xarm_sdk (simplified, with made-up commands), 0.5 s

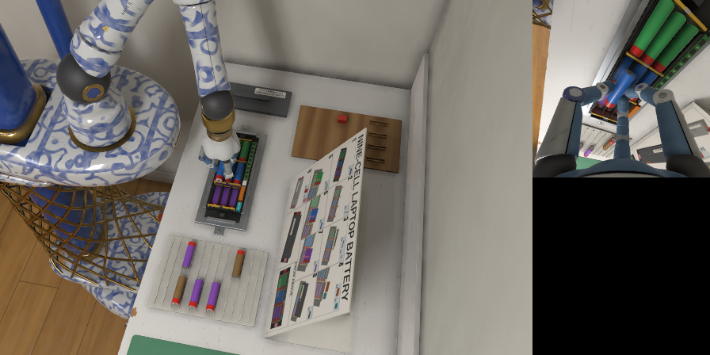R 352 0 55, 1 -2 -100, 100 0 1, 14, tips 0 -19 147, 9 9 144, -9 9 144. Base. Camera 566 -728 1213, -8 53 -85, 99 17 2
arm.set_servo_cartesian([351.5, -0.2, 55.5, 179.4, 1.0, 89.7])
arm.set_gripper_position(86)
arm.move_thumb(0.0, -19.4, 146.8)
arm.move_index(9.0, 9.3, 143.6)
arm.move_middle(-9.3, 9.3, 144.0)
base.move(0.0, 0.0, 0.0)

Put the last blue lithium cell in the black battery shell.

arm.set_servo_cartesian([345.0, 11.0, 48.7, 179.6, 0.3, 89.2])
arm.set_gripper_position(0)
arm.move_thumb(0.0, -9.2, 142.4)
arm.move_index(5.9, 3.3, 140.9)
arm.move_middle(-6.1, 3.5, 141.1)
base.move(0.1, 0.0, 0.0)
